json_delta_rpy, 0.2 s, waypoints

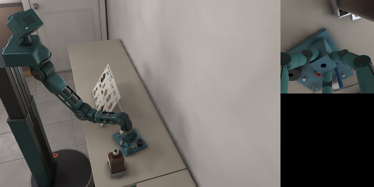R 544 -232 77, -13 14 -98, -78 59 19, 29, tips 0 -26 151, 12 7 151, -24 14 151. Base. Camera 463 -1207 1377, 12 75 -66, 99 -13 3

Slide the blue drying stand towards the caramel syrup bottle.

{"arm": {"position": {"x": -0.4, "y": 0.2, "z": 1.3}, "rotation": {"roll": 0.2, "pitch": 0.0, "yaw": 0.0}, "thumb": {"thumb_x": 0.0, "thumb_y": -1.0, "thumb_z": 0.0}, "index": {"index_x": 1.0, "index_y": 0.0, "index_z": 0.0}, "middle": {"middle_x": -1.0, "middle_y": 0.0, "middle_z": 0.0}}, "base": {"forward": 0.2, "left": 0.0, "turn_left": 0.0}}
